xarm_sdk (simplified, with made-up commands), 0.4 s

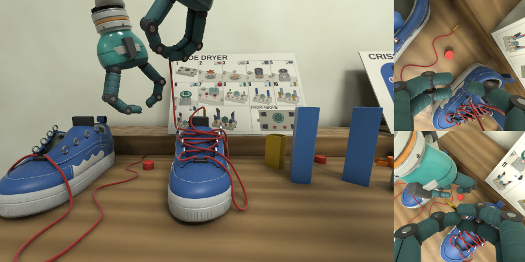R 518 55 239, 40 41 -82, 74 -67 2, 0, tips 0 -6 129, 12 5 131, -12 3 130. L 557 113 143, 26 -21 -94, 62 -72 33, 17, tips 0 18 130, 12 -17 131, -12 -17 131. Base. Head 0 10. Camera 188 0 162, 98 0 -17, 0 -100 0
right.set_servo_cartesian([518.4, 54.6, 238.9, 178.4, -34.9, 48.6])
right.set_gripper_position(0)
right.move_thumb(0.0, -6.2, 129.5)
right.move_index(11.5, 5.1, 131.0)
right.move_middle(-11.5, 2.8, 129.9)
left.set_servo_cartesian([557.5, 112.7, 143.3, 160.9, -3.3, 41.9])
left.set_gripper_position(118)
left.move_thumb(0.0, 17.9, 129.6)
left.move_index(11.5, -16.6, 130.6)
left.move_middle(-11.5, -16.8, 130.9)
base.move(0.0, 0.0, 0.0)
head.move(0.0, 10.0)

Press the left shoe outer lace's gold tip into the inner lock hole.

right.set_servo_cartesian([509.8, 62.5, 317.5, 178.4, -34.8, 48.6])
right.move_thumb(0.0, -3.3, 127.5)
right.move_index(11.5, 1.7, 129.3)
right.move_middle(-11.5, 1.5, 128.9)
left.set_servo_cartesian([589.3, 102.7, 147.3, 165.2, 1.3, 43.4])
left.set_gripper_position(119)
left.move_thumb(0.0, 17.8, 129.6)
left.move_index(11.5, -16.5, 130.7)
left.move_middle(-11.5, -17.0, 131.0)
base.move(0.1, -0.1, 0.0)
head.move(0.1, 10.0)
